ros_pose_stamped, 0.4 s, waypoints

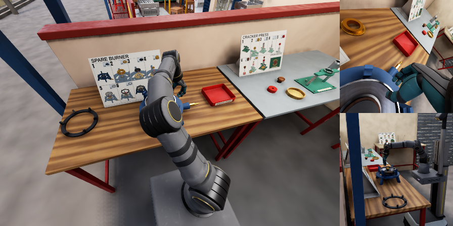R 520 -36 974, 0 35 -93, 2 -93 -35, 26, tips 13 20 105, 18 58 106, 3 59 105. Base. Camera 14 138 1456, 62 -17 -77, -27 -96 0
pose: {position: {x: 0.5203, y: -0.0362, z: 0.9739}, orientation: {x: -0.984, y: -0.008, z: 0.000, w: 0.180}}
gripper: {position: 0.0262}
thumb: {thumb_x: 0.0128, thumb_y: 0.0197, thumb_z: 0.1047}
index: {index_x: 0.0176, index_y: 0.0584, index_z: 0.1056}
middle: {middle_x: 0.0035, middle_y: 0.0586, middle_z: 0.1051}
base: {forward: 0.0000, left: 0.0000, turn_left: 0.000}

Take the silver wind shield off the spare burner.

pose: {position: {x: 0.5213, y: -0.0343, z: 0.9441}, orientation: {x: -0.984, y: -0.009, z: 0.000, w: 0.180}}
gripper: {position: 0.0263}
thumb: {thumb_x: 0.0129, thumb_y: 0.0196, thumb_z: 0.1047}
index: {index_x: 0.0176, index_y: 0.0586, index_z: 0.1056}
middle: {middle_x: 0.0035, middle_y: 0.0588, middle_z: 0.1056}
